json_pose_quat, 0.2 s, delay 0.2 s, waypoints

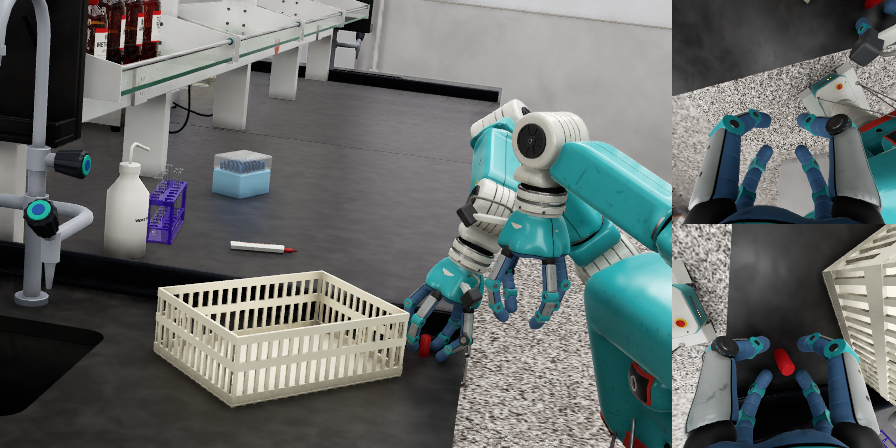R 515 3 18, 32 -6 -94, 56 -79 24, 45, tips 0 -30 122, 28 0 123, 0 28 123, -29 0 123. L 465 202 137, 0 1 -100, 16 -99 -1, 42, tips 0 28 123, 28 0 123, 0 -28 123, -28 0 123. Camera 1018 1421 543, -24 -94 -24, -97 21 11
{"right": {"position": [0.515, 0.003, 0.018], "rotation": [0.080, 0.935, 0.314, 0.146], "gripper": 0.045, "thumb": [0.000, -0.030, 0.122], "index": [0.028, 0.000, 0.123], "middle": [0.000, 0.028, 0.123], "ring": [-0.029, 0.000, 0.123]}, "left": {"position": [0.465, 0.202, 0.137], "rotation": [0.004, -0.997, -0.083, 0.000], "gripper": 0.042, "thumb": [0.000, 0.028, 0.123], "index": [0.028, 0.000, 0.123], "middle": [0.000, -0.028, 0.123], "ring": [-0.028, 0.000, 0.123]}}

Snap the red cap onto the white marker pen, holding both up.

{"right": {"position": [0.514, 0.003, 0.027], "rotation": [0.078, 0.935, 0.315, 0.143], "gripper": 0.042, "thumb": [0.000, -0.029, 0.123], "index": [0.029, 0.000, 0.123], "middle": [0.000, 0.029, 0.123]}, "left": {"position": [0.466, 0.202, 0.136], "rotation": [0.000, -0.997, -0.075, -0.001], "index": [0.028, 0.000, 0.124], "middle": [0.000, -0.028, 0.124], "ring": [-0.028, 0.000, 0.124]}}
